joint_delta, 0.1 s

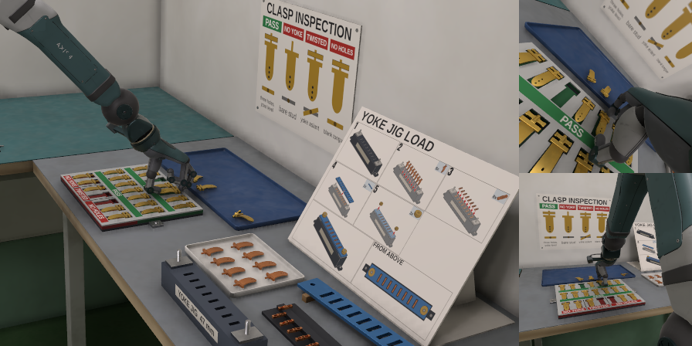R joints 72 21 117 5 -5, 232 -503 15, -5 -2 -100, 37 -93 0, 25, tips 16 19 107, 16 74 108, 6 45 64. Torso joints 475. Base. Camera -1359 -509 672, 93 -11 -35, -10 -99 6

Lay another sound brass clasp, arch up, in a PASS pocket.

R500504501496500485t500504499i500496499m500500500
